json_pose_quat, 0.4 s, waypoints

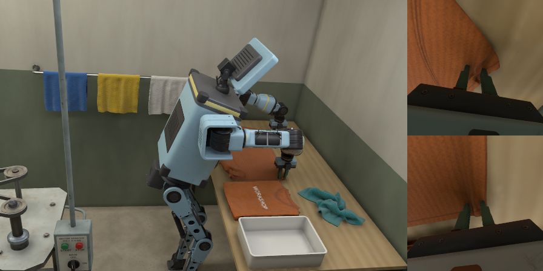R 492 -6 814, -1 0 -100, 100 2 -1, 23. L 611 462 814, 1 -1 -100, 100 -1 1, 25. Base. Camera -342 -1659 1981, 19 86 -47, 98 -15 11
{"right": {"position": [0.492, -0.006, 0.814], "rotation": [0.003, -0.702, -0.713, 0.001], "gripper": 0.023}, "left": {"position": [0.611, 0.462, 0.814], "rotation": [0.005, 0.710, 0.704, 0.001], "gripper": 0.025}, "base": [0.000, 0.000, 0.000]}

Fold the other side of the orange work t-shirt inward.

{"right": {"position": [0.493, -0.007, 0.812], "rotation": [0.002, -0.702, -0.712, 0.002], "gripper": 0.018}, "left": {"position": [0.611, 0.462, 0.810], "rotation": [0.005, 0.708, 0.706, 0.002], "gripper": 0.016}, "base": [-0.001, 0.000, 0.000]}
